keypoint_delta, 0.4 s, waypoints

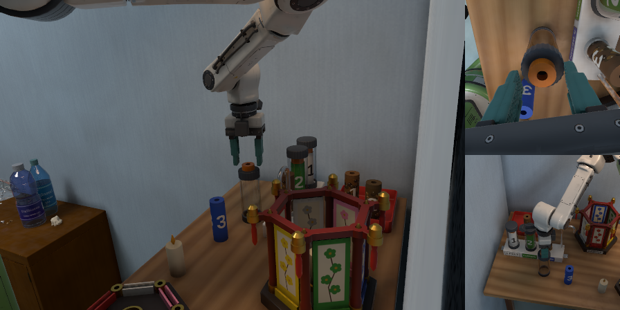R 14 314 873, 0 100 0, 97 0 -26, 52. Base. Camera 490, -3 32 95, 100 9 0

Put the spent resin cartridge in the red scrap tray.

R544462475500500500500500500 B500500500
